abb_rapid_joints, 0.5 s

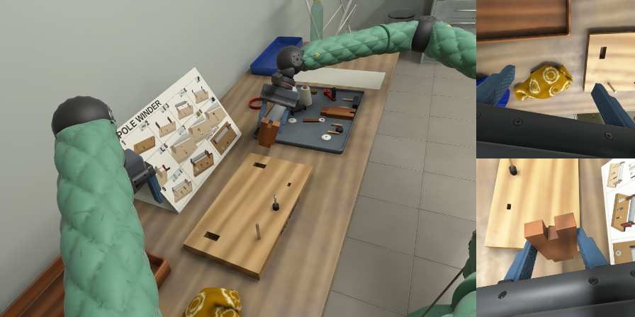R joints 92 34 -85 102 -65 58 -62, 752 73 151, -9 67 -74, 85 44 29, 55. L joints 142 74 -125 102 105 -102 25, 661 583 279, 0 0 -100, 0 -100 0, 110. Torso joints 521. Base. Camera 182 702 732, 59 -50 -63, -72 -68 -13
T_ROB_R: MoveAbsJ [91.5,34.2,-85.4,101.7,-64.5,58.5,-61.8], vmax, fine, tool0;
T_ROB_R: g_MoveTo 55.1;
T_ROB_L: MoveAbsJ [141.6,74.2,-124.6,101.9,105.4,-102.2,25.3], vmax, fine, tool0;
T_ROB_L: g_MoveTo 110.0;
Set_torso [520.9];
Set_base [0.0,0.0,0.0];

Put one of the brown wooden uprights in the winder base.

T_ROB_R: MoveAbsJ [86.1,30.1,-83.1,96.2,-53.4,54.9,-51.4], vmax, fine, tool0;
T_ROB_R: g_MoveTo 45.1;
T_ROB_L: MoveAbsJ [142.3,74.1,-125.4,102.0,105.6,-102.1,25.3], vmax, fine, tool0;
Set_base [0.0,0.2,0.0];
